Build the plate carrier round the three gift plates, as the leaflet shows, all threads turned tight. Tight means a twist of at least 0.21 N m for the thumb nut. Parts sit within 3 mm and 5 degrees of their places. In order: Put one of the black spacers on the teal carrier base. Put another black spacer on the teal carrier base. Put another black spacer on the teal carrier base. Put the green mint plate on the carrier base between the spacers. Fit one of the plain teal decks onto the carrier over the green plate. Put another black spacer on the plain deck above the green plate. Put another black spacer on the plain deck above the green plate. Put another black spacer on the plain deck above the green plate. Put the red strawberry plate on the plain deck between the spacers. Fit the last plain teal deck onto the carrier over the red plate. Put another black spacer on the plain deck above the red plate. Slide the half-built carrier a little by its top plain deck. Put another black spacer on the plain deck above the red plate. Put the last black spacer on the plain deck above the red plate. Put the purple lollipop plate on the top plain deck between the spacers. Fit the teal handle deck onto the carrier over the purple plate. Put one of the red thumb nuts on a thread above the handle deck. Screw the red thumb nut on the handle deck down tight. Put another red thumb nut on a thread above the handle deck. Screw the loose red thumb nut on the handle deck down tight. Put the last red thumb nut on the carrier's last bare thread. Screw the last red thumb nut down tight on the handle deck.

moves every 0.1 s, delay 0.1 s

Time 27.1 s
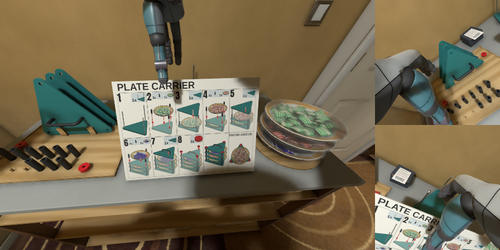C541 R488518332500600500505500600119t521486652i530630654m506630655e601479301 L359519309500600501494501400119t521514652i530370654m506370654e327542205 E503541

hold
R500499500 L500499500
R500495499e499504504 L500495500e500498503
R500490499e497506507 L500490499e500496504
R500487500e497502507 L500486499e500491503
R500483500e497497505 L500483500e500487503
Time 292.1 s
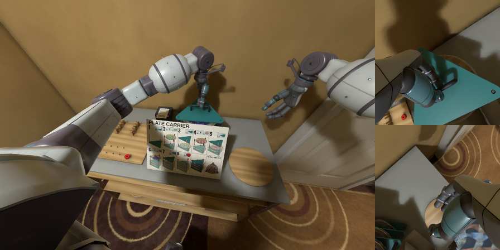C545 R605599376429570491570571504044t522526653i530590654m506590654e647546266 L521605400492586449490448415007t522455653i530429654m506428654e423572353 E522546

L500505500
L500505500
L500505500
L500505500e498499501
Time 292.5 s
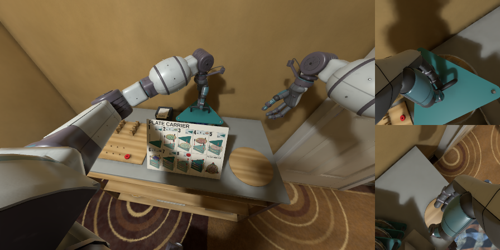C545 R605599376429570491570571504044t522526653i530590654m506590654e648546266 L521607401492586449490448415007t522455653i530429654m506428654e423573353 E522546

L500504500
L500502500
hold
R500501500
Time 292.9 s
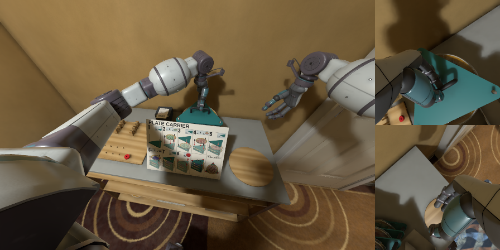C545 R605599376429570491570571505044t522526653i530590654m506590654e648546266 L521609400492586449490448415007t522455653i530429654m506428654e423573353 E522546

hold
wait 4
L500500500t501490497i499507498m500503499
Lt500501500i500501500m500501500
Li500499500m500499500
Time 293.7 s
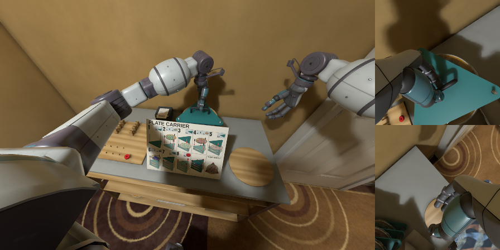C545 R605599376429570491570571505044t522526653i530590654m506590654e648546266 L521609400492586449490448415008t522456654i530428654m506427654e423573353 E522546

hold
Lt500500499i500499500m500499500
Lt500501500i500499500m500498500
Lt500505500i500495500m500495500
Lt500510500i500491500m500491500
Lt500511499i500489500m500489500
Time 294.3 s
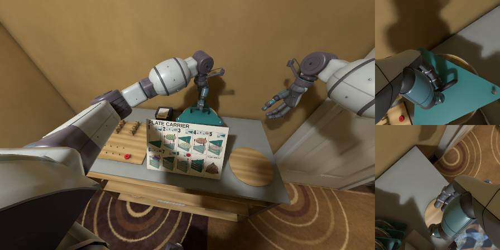C545 R605599376429570491570571504044t522526653i530590654m506590654e648546266 L521609400492586449490448415016t522460654i530424654m506423654e423573353 E522546

L500500500t500511499i500488500m500488500
Lt500508500i499491500m500491500
hold
Lm500499500
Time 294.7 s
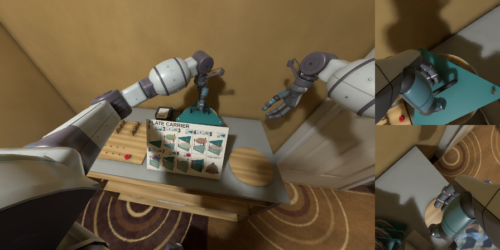C545 R605599376429570491570571504044t522526653i530590654m506590654e648546266 L521609400492586449490448415042t522473653i530410654m506410654e423573353 E522546

Lt500501500
L500497501
L500490503
L497481505500501500500
L491473507501502499500
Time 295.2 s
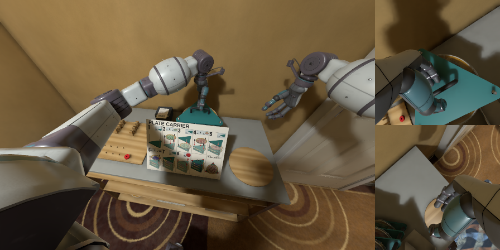C545 R605599376429570491570571504044t522526653i530590654m506590654e648546266 L521607401492586449490448415044t522474653i529409654m506409654e423572353 E522546

L478479507503504498500
L460495503506506497500
L449510499507508497500
L445513497507508496500e440502476
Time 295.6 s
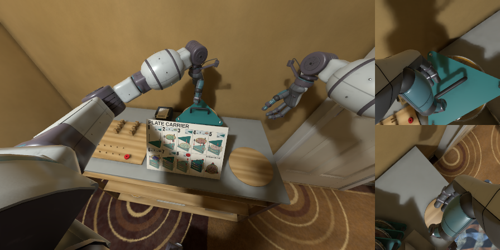C545 R605599376429570491570571504044t522526653i530590654m506590654e647546266 L511600404491588454484453413044t522474653i529409654m506409654e413569352 E522546

L446512498507508496500e440498473
L448514498507508496500
L450518497507509496500
L450520498507509496500
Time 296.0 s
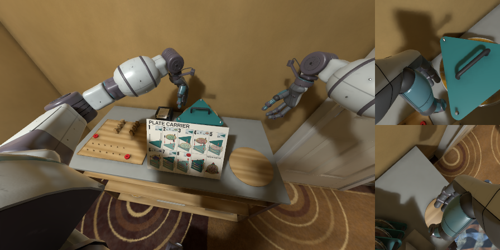C545 R605599376429570491570571505044t522526653i530590654m506590654e648546266 L489606403491594466470465411044t522474653i529409654m506409654e389570340 E522546

L450521499507508496500
L451525498507508496500
L454529498508508495500
L456532499508508495500
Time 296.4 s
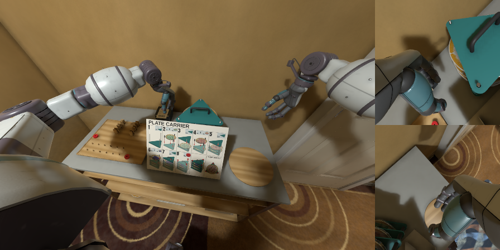C545 R605599376429570491570571505044t522526653i530590654m506590654e648546266 L467616403492597478457477413044t522474653i529409654m506409654e367567324 E522546

L457534499507508496500
L459536499507508496500
L461538499507508496500
L461539500507508496500
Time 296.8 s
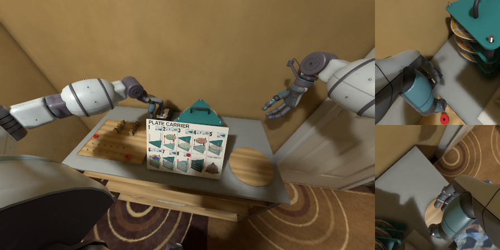C545 R605599376429570491570571505044t522526653i530590654m506590654e648546266 L449630403496599490445489417044t522474653i529409654m506409654e352560310 E522546

R500500500 L467541500507507496500
L476543500505505497500
L487537500e500504499
L495525500501501499500
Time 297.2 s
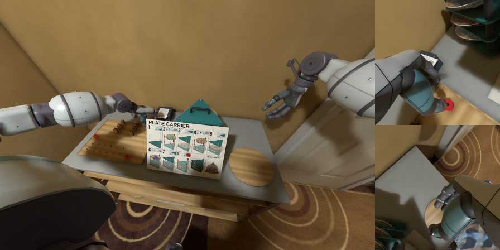C545 R605599376429570491570571505044t522526653i530590654m506590654e648546266 L435648403500600500436500423044t522474653i529409654m506409654e347556303 E522546

L499513500
L500507499
hold
hold
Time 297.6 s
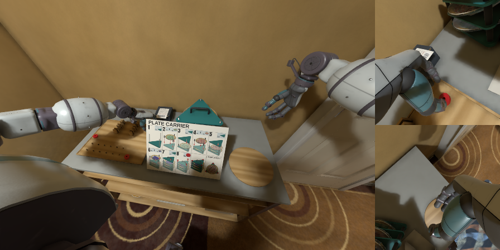C546 R605599376429570491570571505044t522526653i530590654m506590654e648546266 L433655403501600500435501424044t522474653i529409654m506409654e347558303 E522546

hold
hold
L499503497500499501500
L498507493
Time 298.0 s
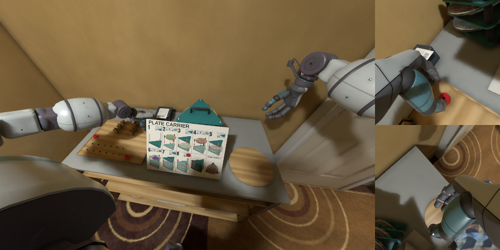C545 R605599376429570491570571504044t522526653i530590654m506590654e648546266 L433655403501600501436501424044t522474653i529409654m506409654e347558303 E522546

L498510493
L498512495500499500500
L499513497
L500511499
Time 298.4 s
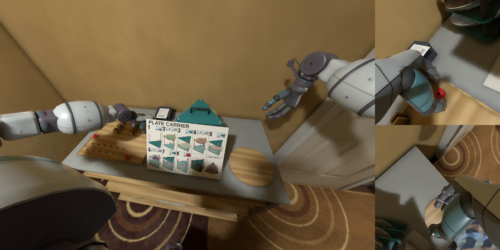C545 R605599376429570491570571505044t522526653i530590654m506590654e648546266 L433660400500600500437500423044t522474653i529409654m506409654e347558302 E522546

hold
L500501500
L500500500
hold
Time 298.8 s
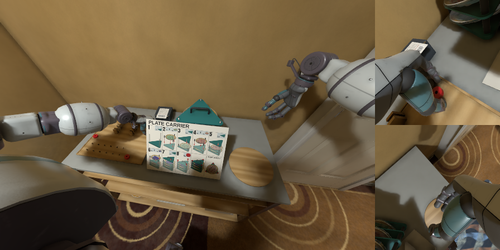C545 R605599376429570491570571505044t522526653i530590654m506590654e648546266 L433662400500600500437500423044t522474653i529409654m506409654e347560302 E522546

Lt500499500i500501500
Lt500495500i500504500m500504500
hold
Li500504500m500504500
Lt499497500i500504500m500504500
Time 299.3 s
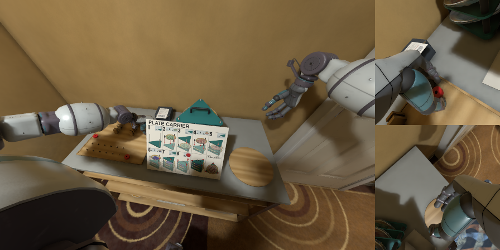C545 R605599376429570491570571504044t522526653i530590654m506590654e648546266 L433662400500600500437500423038t522471653i529413654m506412654e348560302 E522546

Lt499497500i500504500
Lt500497500i500504500m500504500
Lt500496500i500504500m500504500
Lt500496500i500504500
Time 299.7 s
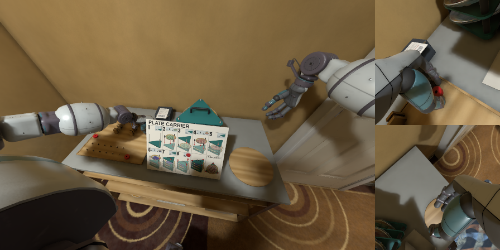C545 R605599376429570491570571505044t522526653i530590654m506590654e648546266 L433662400500600500437500423030t521467653i529417654m506417654e348560302 E522546

Lt500496500i500505500m500504500
Lt500502500i500505500m500499500
Lt500502500i500502500
Lt500495499m500501500
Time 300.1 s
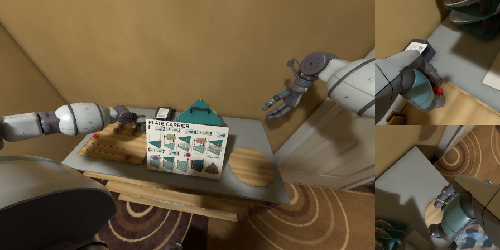C545 R605599376429570491570571505044t522526653i530590654m506590654e648546266 L433662400500600500437500423025t521466653i529422655m506419654e348560302 E522546

Lt501490498i500503498m500503499
Lt500493499i500502499m500502500
Lm500502499
Lt500495499i500503499m500503499
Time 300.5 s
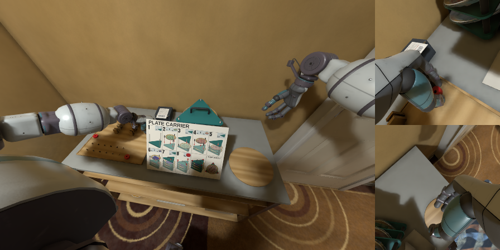C545 R605599376429570491570571504044t522526653i530590654m506590654e648546266 L433662400500600500437500423022t522463653i529423654m506419654e348560302 E522546

Lt500494498i500504499
hold
Lt500495499i500503499
Lt500498500i500501500m500501500
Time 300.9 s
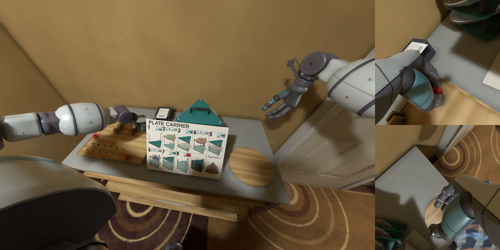C545 R605599376429570491570571505044t522526653i530590654m506590654e648546266 L433662400500600500437500423022t522463653i530423654m506419654e348560302 E522546

Lt500501500i500499500m500499500
hold
Lt500501500i500499500m500499500
Lt500501500i500498500m500499500
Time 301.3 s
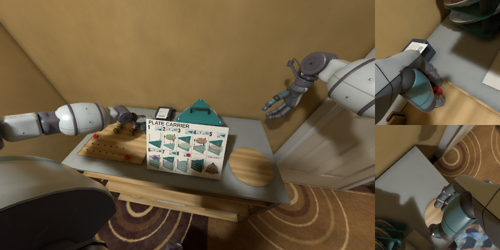C545 R605599376429570491570571505044t522526653i530590654m506590654e648546266 L433662400500600500437500423024t522465653i530422654m506418654e348560302 E522546

Lt500503500i500497500m500497500
Lt500504500i500496500m500496500
Lt500504500i500495500
Li500495500m500499500
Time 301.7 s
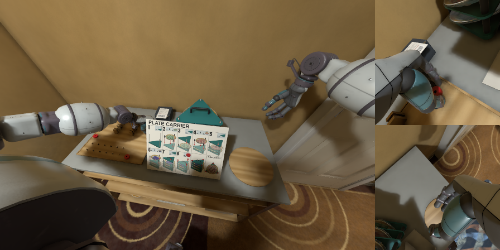C545 R605599376429570491570571504044t522526653i530590654m506590654e648546266 L433662400500600500437500423030t522467653i530419654m506415654e348560302 E522546

hold
L498500502
L497500503
L498500502
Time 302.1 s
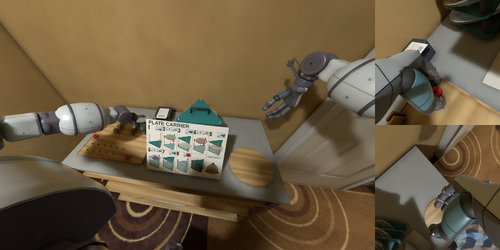C545 R605599376429570491570571505044t522526653i530590654m506590654e648546266 L432662401500600500437500423035t521469653i530415654m506414654e348560302 E522546

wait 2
L500500500t500497500i500502500m500503500
Lt500495500i500503500m500505500
Lm500505500
Lt500496500i500503500m500505500
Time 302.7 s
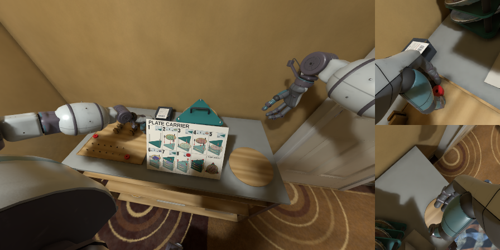C545 R605599376429570491570571505044t522526653i530590654m506590654e648546266 L432662401500600500437500423030t522467653i530416654m506416654e348560303 E522546

Lt500497500i500503500m500505500
Lt500502500i500503500m500501500
Li500503500m500499499
Li500504500
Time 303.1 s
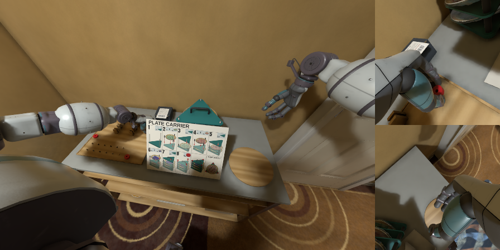C545 R605599376429570491570571505044t522526653i530590654m506590654e648546266 L432662401500600500437500423025t522465653i530419654m506420655e348560303 E522546

Li500501500m500499500
Lt500496500m500502500
Lt500494499i500501499
hold
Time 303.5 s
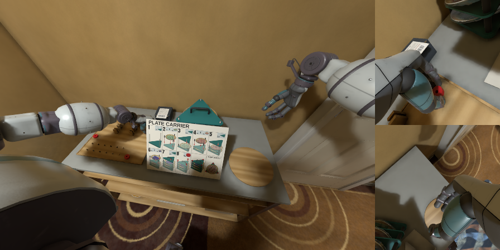C545 R605599376429570491570571504044t522526653i530590654m506590654e648546266 L432662401500600500437500423026t521467653i530421654m506419654e348560303 E522546

Lt500495499i500503499m500503499
Lt500494499i500504499
Lt500493498
hold
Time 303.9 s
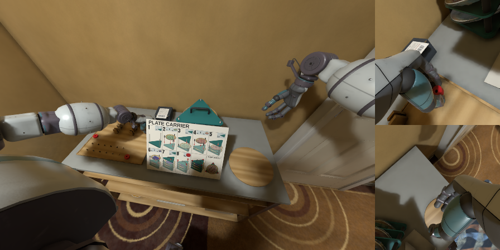C545 R605599376429570491570571504044t522526653i530590654m506590654e648546266 L432662401500600500437500423023t522465653i530421654m506421654e348560302 E522546

Li500504499m500504499
L500496500t500493499
L500490500
L503479502500501500500
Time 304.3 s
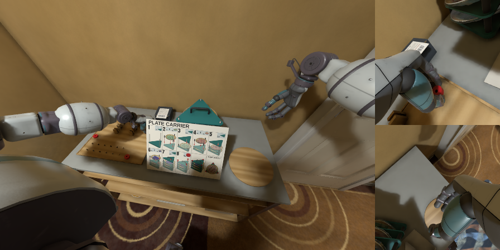C545 R605599376429570491570571504044t522526653i530590654m506590654e648546266 L432662401500600500437500423023t522464653i530422654m505421654e348559302 E522546

L508468503499502500500t500491498i500505499m501504499
L517463507499505500500
L529465513500508500500
L538468517500510500500t501489497i499506498m500505498
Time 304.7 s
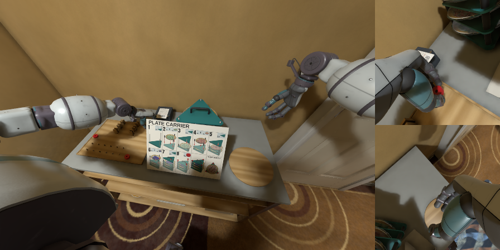C545 R605599376429570491570571505044t522526653i530590654m506590654e648546266 L436649403500600500434500425022t522464653i530422654m506421655e347557303 E522546

L542470519499511500500
L542470519499511500500
L541471518500511500500i500506499
L541470517500511500500e528512528
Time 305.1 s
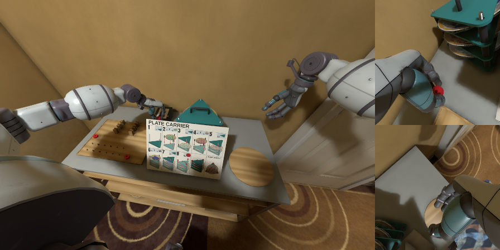C546 R605599376429570491570571504044t522526653i530590654m506590654e648546266 L453636410500600499423500437022t522464653i529422654m505421654e356564312 E522546

L541470517500511500500
L542471518500511500500
L543474518500511499500
L544474518500510499500
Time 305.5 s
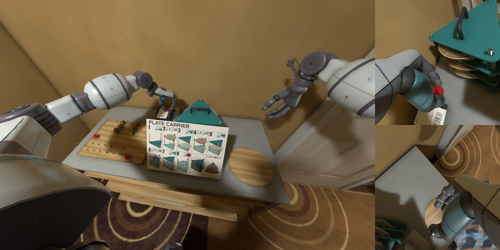C545 R605599376429570491570571505044t522526653i530590654m506590654e648546266 L471623418500600499413500451022t522464653i530422654m505421654e369570326 E522546

L544475518500510500500
L545478518501510500500
L546481519501510500500
L547484519501510500500e550496529
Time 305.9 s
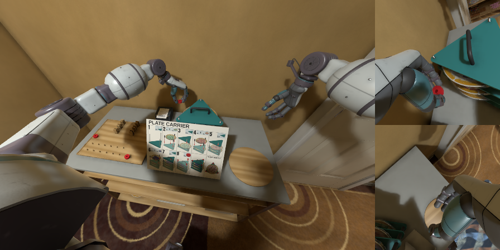C545 R605599376429570491570571504044t522526653i530590654m506590654e648546266 L490612426501600499406501465022t522464653i530422654m505421654e388573339 E522546

L549488519500509500500e552494527
L548492519500508500500
L545497517501507500500
L536499514501506500500
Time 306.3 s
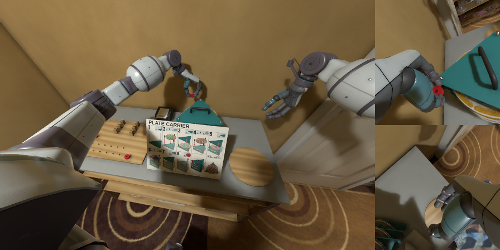C545 R605599376429570491570571504044t522526653i530590654m506590654e648546266 L511607434501600499402501479022t522464653i530422654m505421654e411571350 E522546

L523501508
L511502504501501500500
L503501502
L501500501
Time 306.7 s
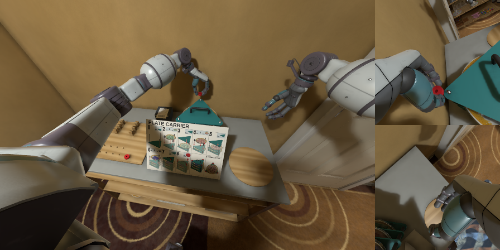C545 R605599376429570491570571504044t522526653i530590654m506590654e647546266 L522607438501600499401500484022t522464653i530422654m505421654e424570354 E522546

hold
hold
hold
hold
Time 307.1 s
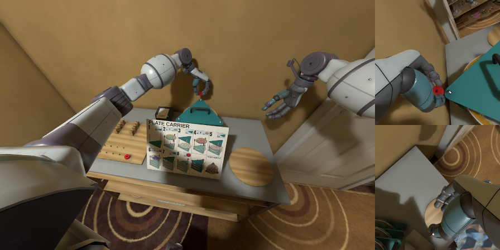C545 R605599376429570491570571504044t522526653i530590654m506590654e648546266 L523607439501600500401501484022t522464653i530422654m505421654e424570354 E522546

L500500499
L500501497
L501502495
L501503494t499490498m501506498
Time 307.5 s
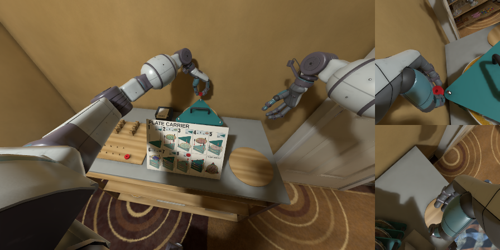C545 R605599376429570491570571505044t522526653i530590654m506590654e648546266 L523607438501600500401501484022t522464653i530422654m505421654e424571354 E522546

L501503495500501499500
L501503495
L501503495
L501503495
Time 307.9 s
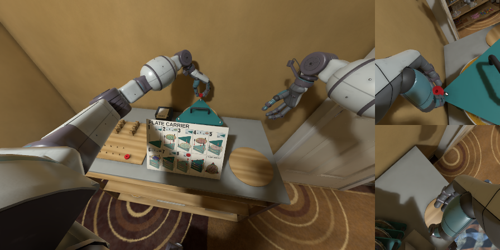C545 R605599376429570491570571504044t522526653i530590654m506590654e648546266 L523609436502600500401502485022t521464653i530423654m506421654e422572353 E522546

L501503495
L500503496
L500504498
L500505499t501489497
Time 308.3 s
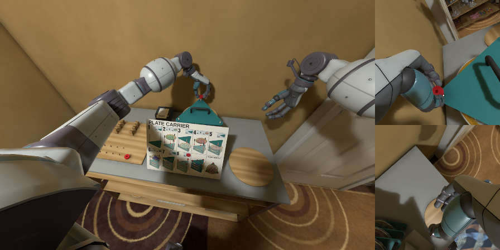C545 R605599376429570491570571505044t522526653i530590654m506590654e648546266 L524610434502600500401502485022t521464653i530423654m506421654e421573352 E522546

L500506500
L500506500501500500500
L500505500
L500504500
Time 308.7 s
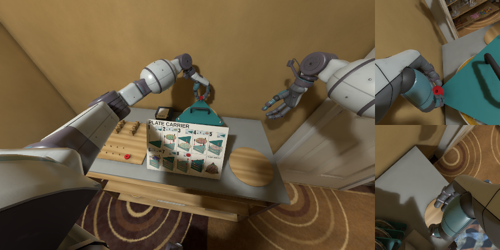C545 R605599376429570491570571504044t522526653i530590654m506590654e648546266 L524612433502600500401502485022t521464653i530423654m506421654e421574352 E522546

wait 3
Lt501491498i500505498m500504498
Lt500497499i500502499m500502499
Lt500501500i500499500m500499500
hold
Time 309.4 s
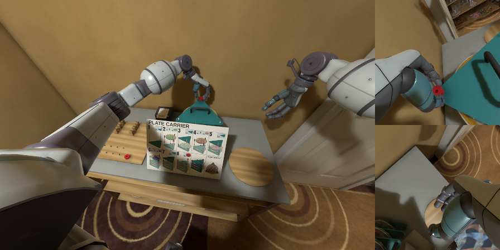C545 R605599376429570491570571505044t522526653i530590654m506590654e648546266 L524613434502600501401502485024t522465653i530422654m506420654e421575352 E522546

Lt500501500i500499500m500499500
Li500499500m500499500
Lt500503500i500497500m500497500
Lt500505500i500493500m500494500
Lm500495500
Lt500502500
L499500501
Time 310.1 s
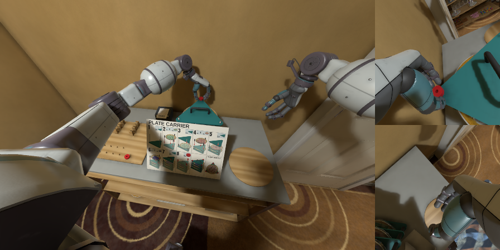C545 R605599376429570491570571504044t522526653i530590654m506590654e648546266 L524613434502600501401502485035t521470653i530415654m506414655e421575352 E522546

L495500507
L490499512499500501500
L493499505
L499500494i500503500e493498499
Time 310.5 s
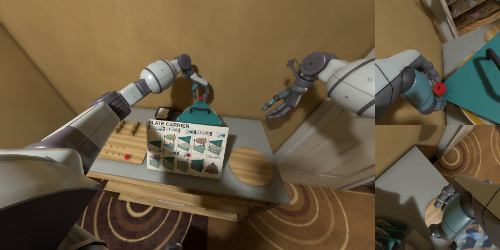C545 R605599376429570491570571505044t522526653i530590654m506590654e648546266 L522613436501600500401501485038t521471653i530411655m506414655e422574352 E522546

L501500487
L500500485i500505500
L501499485i499505499
L502500484
